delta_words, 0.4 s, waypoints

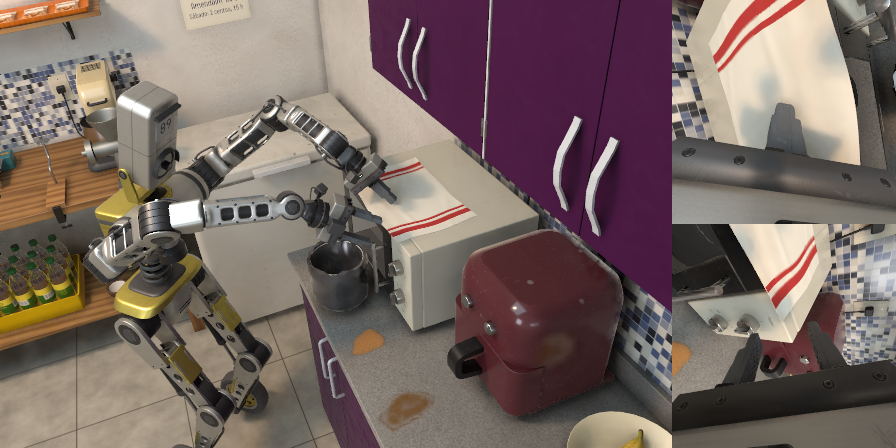R -3 852 1140, 86 50 9, 49 -87 6, 55. L 57 877 1306, 65 74 -18, -71 68 19, 0. Camera 1163, -6 59 81, 99 10 0

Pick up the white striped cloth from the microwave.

R right 0 L left 15 up 9 near 3 ccw 1
